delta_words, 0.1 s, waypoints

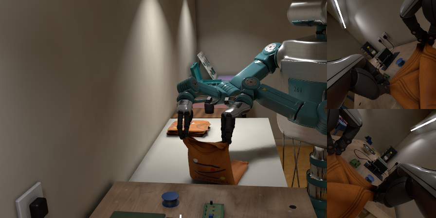R 48 402 1151, -10 92 -37, -24 -39 -89, 0, tips 16 39 125, 21 49 125, 4 46 125. L 185 403 1088, -22 92 -32, 53 39 75, 0, tips 16 -39 124, 22 -50 126, 3 -48 125. Base. Camera 609, -2 25 97, 100 7 0

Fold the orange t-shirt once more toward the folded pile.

R right 13 down 4 away 26 tipaway 1 open 1t505540478i497474486m502488492 L right 13 down 4 away 27 tipaway 1 tipright 1t504462479i496528484m502513491 B500500501
